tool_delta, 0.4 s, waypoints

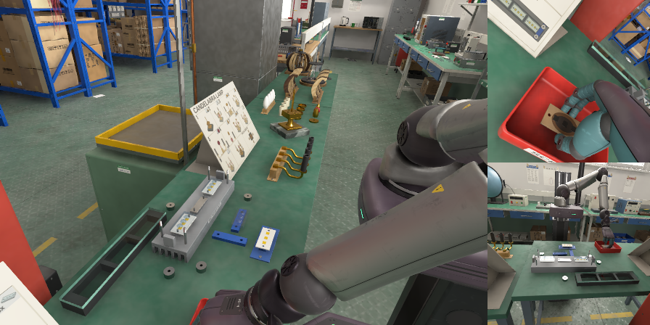R -19 529 273, -3 100 1, -97 -3 25, 32, tips 15 22 124, 24 69 126, 7 69 125, -10 43 56, -22 42 51. Base. Camera 1376, 2 49 87, 100 -4 0

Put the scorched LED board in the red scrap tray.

R500499507500500500498t500499500i500501500m500501500r500500500l500500500 B500500500
